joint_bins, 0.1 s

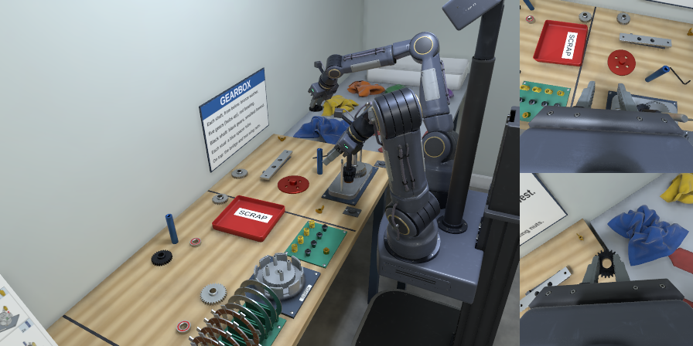R joints 14 21 20 86 -54 53 -128, 585 -340 188, 49 -27 -83, -49 -87 0, 25. L joints -22 8 35 126 -63 60 -86, 363 52 180, 66 6 -75, 9 -100 0, 41. Torso joints 455. Base. Camera -97 1165 860, 47 -71 -52, -86 -51 -9

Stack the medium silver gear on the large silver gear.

128 128 128 128 128 128 128 3 138 122 120 129 133 124 119 96 128 128 128 128
